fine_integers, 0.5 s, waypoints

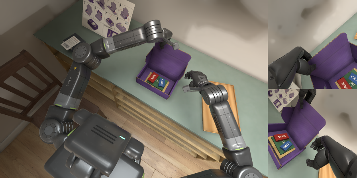R 607 -159 976, 15 12 -98, 88 43 19, 43, tips 15 17 124, 21 76 125, 4 76 125, -12 76 122, -27 78 110. L 686 56 1055, 15 -2 -99, -98 13 -15, 0, tips 16 -39 123, 20 -52 126, 4 -50 125, -13 -49 122, -27 -49 109. Base. Camera 158 -49 1602, 37 17 -91, 53 -85 5
60698,-15865,97622,16130,26027,2835,4345,1549,1736,12398,2134,7565,12514,362,7597,12546,-1225,7643,12158,-2701,7813,10957,68623,5556,105543,-20079,22810,-1669,0,1591,-3942,12321,2037,-5187,12565,415,-5046,12479,-1296,-4885,12176,-2742,-4931,10934,0,0,0

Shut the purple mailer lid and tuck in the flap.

59900,-17623,96214,11126,28396,5022,4324,1557,1745,12399,2113,7493,12503,359,7591,12550,-1205,7619,12195,-2708,7826,10956,68699,5514,104326,-20193,22833,-1525,0,1688,-5582,11730,2009,-4026,12112,411,-4552,12294,-1221,-4513,12010,-2706,-4907,10904,3,8,1
